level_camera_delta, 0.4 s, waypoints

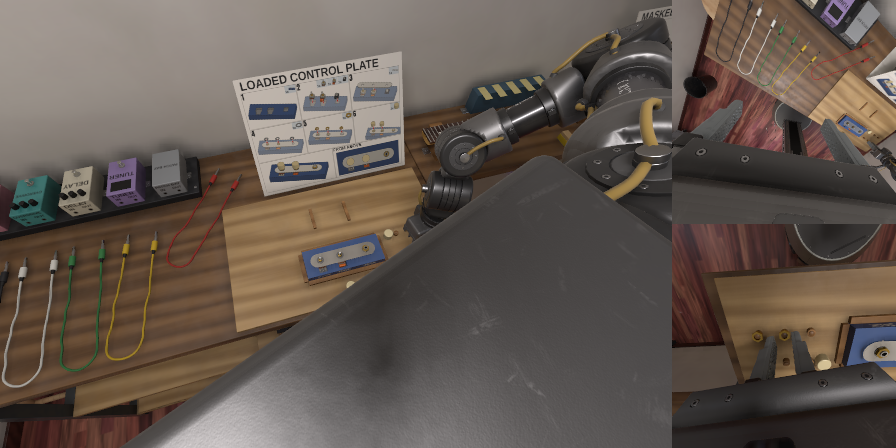R 208 696 347, 0 100 0, -90 0 -43, 22. L -519 247 210, 0 100 0, 81 0 58, 110. Head -36 60. Camera 747, 0 87 50, 100 0 0

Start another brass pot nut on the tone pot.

R499512499500518501500 L500500500500500500500
